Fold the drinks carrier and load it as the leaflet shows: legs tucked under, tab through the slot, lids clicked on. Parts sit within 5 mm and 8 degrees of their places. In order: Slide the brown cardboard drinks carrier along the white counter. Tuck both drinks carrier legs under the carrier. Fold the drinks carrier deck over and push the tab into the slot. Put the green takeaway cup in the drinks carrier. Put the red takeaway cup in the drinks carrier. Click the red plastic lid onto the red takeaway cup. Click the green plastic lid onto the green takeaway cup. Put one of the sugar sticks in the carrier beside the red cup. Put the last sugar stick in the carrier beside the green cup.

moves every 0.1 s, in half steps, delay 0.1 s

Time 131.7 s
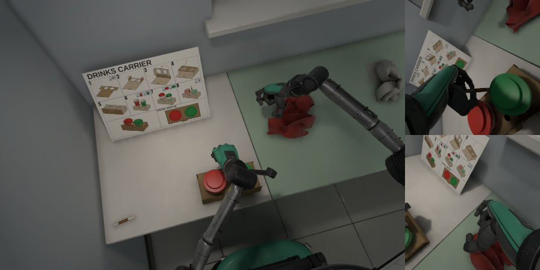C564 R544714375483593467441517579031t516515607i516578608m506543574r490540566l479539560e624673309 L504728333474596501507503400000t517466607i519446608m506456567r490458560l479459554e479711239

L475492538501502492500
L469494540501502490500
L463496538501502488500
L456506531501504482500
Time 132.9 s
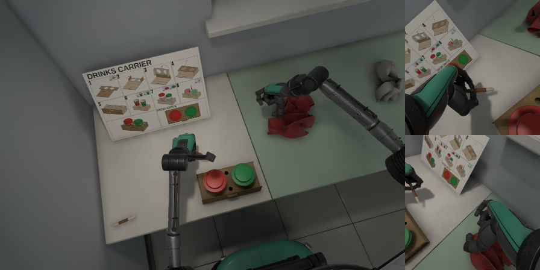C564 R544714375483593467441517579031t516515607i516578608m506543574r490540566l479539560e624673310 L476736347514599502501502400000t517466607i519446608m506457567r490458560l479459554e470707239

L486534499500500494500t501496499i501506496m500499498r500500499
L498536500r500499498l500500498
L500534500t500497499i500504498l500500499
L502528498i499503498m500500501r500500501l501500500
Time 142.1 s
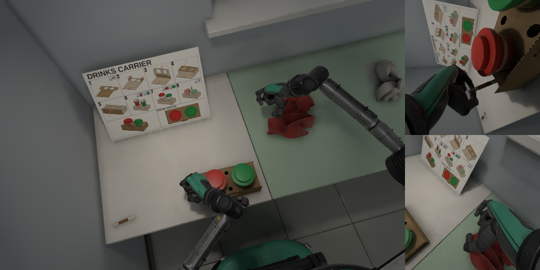C564 R544714375483593467441517579031t516515607i516578608m506543574r490540566l479539560e624673310 L471734310432572488520503402000t517465606i519446608m507456567r490458560l478459554e462706221

L512492501506500470500
L514492503506500468500e491492485
L514492503506502468500
L514492503506502468500
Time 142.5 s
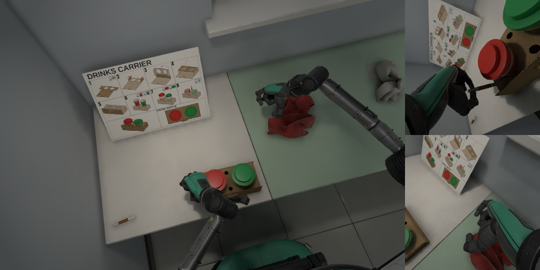C564 R544714375483593467441517579031t516515607i516578608m506543574r490540566l479539560e624673309 L475733310448585492520503402000t517465606i519446608m507456567r490458560l478459554e460705218

L516496501506500466500
L516496503506500466500
L514498503506500468500
L512498503506502472500
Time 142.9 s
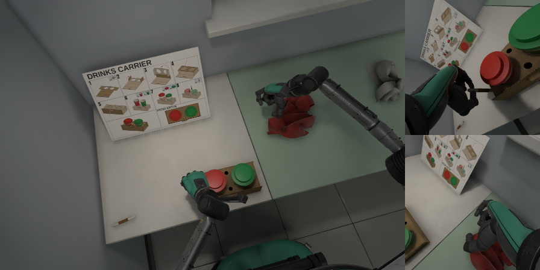C564 R544714375483593467441517579031t516515607i516578608m506543574r490540566l479539560e624673309 L479733311470595497520503402000t517466607i519446609m507456567r490458560l478459554e460704214

L512498501506502478500
L508498501503500486500
hold
L500500500
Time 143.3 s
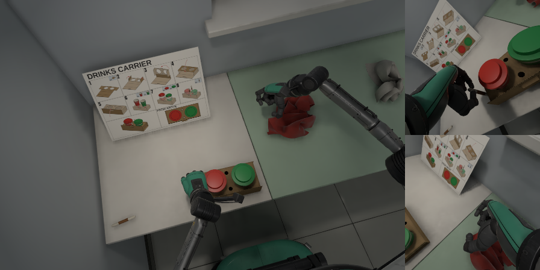C564 R544714375483593467441517579031t516515607i516578608m506543574r490540566l479539560e624673309 L482732312485599501520504402000t517466607i519446609m507456567r490458560l478459554e460704211

hold
hold
hold
hold
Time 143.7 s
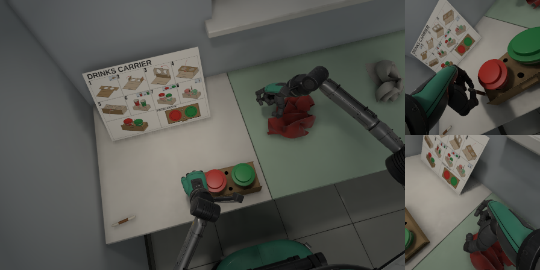C564 R544714375483593467441517579031t516515607i516578608m506543574r490540566l479539560e624673309 L482732312486599501520503402000t517466607i519446609m507456567r490458560l478459554e460704211

L498500500
hold
hold
hold
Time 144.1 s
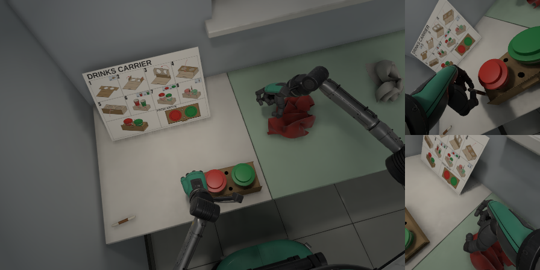C564 R544714375483593467441517579031t516515607i516578608m506543574r490540566l479539560e624673309 L482733312486599501520503402000t517466607i519446609m507456567r490458560l478459554e460704211

L496492498
L490482497
L486466497
L488448497
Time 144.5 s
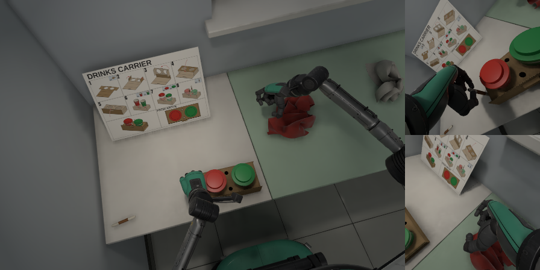C564 R544714375483593467441517579031t516515607i516578608m506543574r490540566l479539560e624673309 L481731312486599501520504402000t517466607i519446609m507456567r490458560l478459554e459704211

L492428497
L498416500
L506414504500500502500
L515424509500502504500
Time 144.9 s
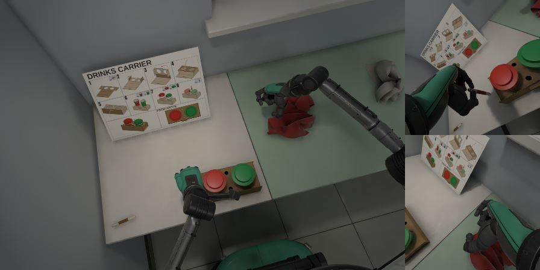C564 R544714375483593467441517579031t516515607i516578608m506543574r490540566l479539560e624673309 L479717311486599501520504402000t517466607i519446609m507456567r490458560l478459554e456702215

L537450523500504506500t502497499r500500501
L558476536501506508500
L571490545501508510500t501497499
L579496550501510512500
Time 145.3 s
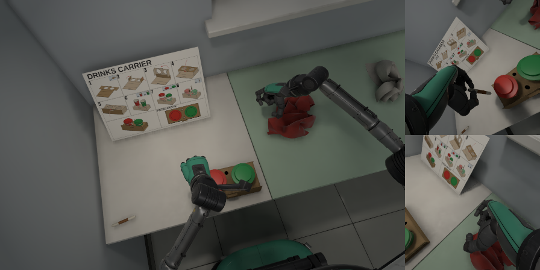C564 R544714375483593467441517579031t516515607i516578608m506543574r490540566l479539560e624673309 L486706316482598502518505402000t518466607i519446609m507456567r490458560l478459554e459701229

L579500550503510512500m500500501
L573506545503508510500
L554524532502506506500
L533542518502504504500
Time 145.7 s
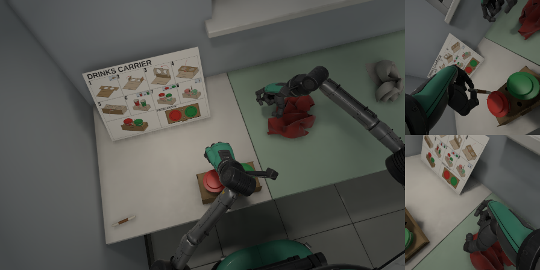C564 R544714375483593467441517579031t516515607i516578608m506543574r490540566l479539560e624673309 L501706326474596504511507401000t518466607i519446609m507457568r490458560l478459554e468702244

L514560507t500496498
L504566500t500497499e494512474
L500558498
L500540500
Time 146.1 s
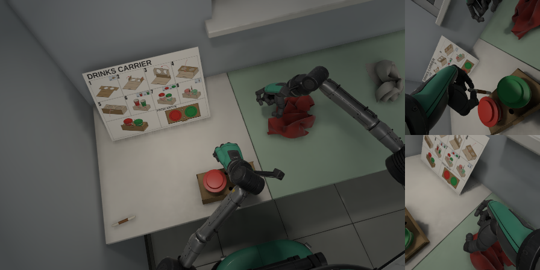C564 R544714375483593467441517579031t516515607i516578608m506543574r490540566l479539560e624673309 L506717329472596505509508401000t518466607i519446609m507457568r490458560l478459554e470705243

L500520500
hold
L500500498
hold
